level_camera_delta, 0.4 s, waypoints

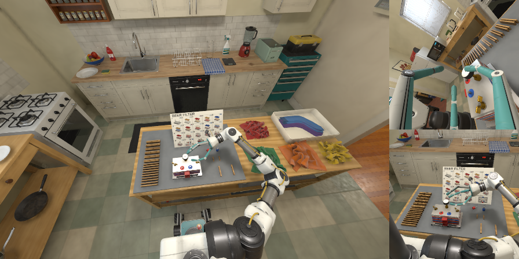R -35 777 386, -88 25 -40, 21 97 14, 61, tips 0 -37 200, 32 19 199, -32 18 199. Base. Camera 1001, 0 80 61, 100 1 0

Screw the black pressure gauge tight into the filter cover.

R495492498518424480501t500500500i500500500m500500500 B500500500
